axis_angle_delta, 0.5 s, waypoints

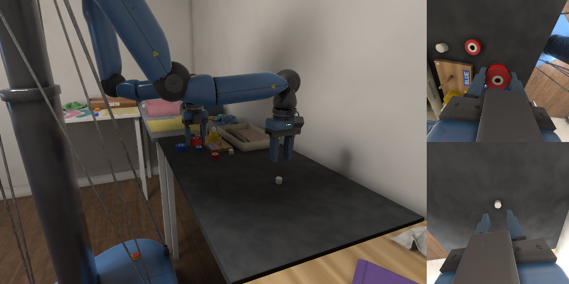R 563 -253 863, 0 0 -100, 100 0 0, 38. L 376 60 841, 0 0 -100, -100 0 0, 51. Base. Camera 135 -847 1151, 31 89 -32, 94 -33 -1

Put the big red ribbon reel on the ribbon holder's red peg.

right position: 0.0 0.0 0.0
left position: 2.7 4.9 2.8; rotation: 0.91 0.41 0.10 0.2; gripper: 4.5
base: 0.0 0.0 0.0
